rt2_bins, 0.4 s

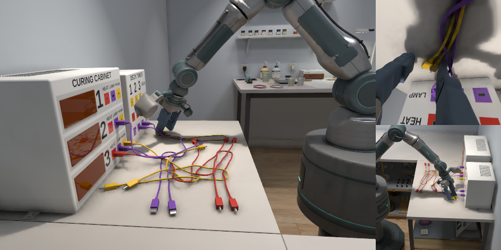R 675 183 25, 48 -2 -88, 14 99 6, 45. Base. Camera 164 904 314, 45 -84 -30, -88 -47 -3

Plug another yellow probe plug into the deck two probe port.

0 128 130 134 127 128 128 118 128 128 128
